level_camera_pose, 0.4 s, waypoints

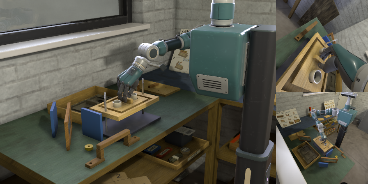R -56 507 1377, -24 96 13, -60 -4 -80, 11, tips 14 34 124, 23 60 126, 6 60 125, -10 43 56, -22 42 51. Base. Camera 1486, 0 33 94, 100 1 0
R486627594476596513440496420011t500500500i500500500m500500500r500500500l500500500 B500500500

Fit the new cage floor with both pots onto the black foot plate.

R486629594476596513440496420000t503527489i498485494m500487494
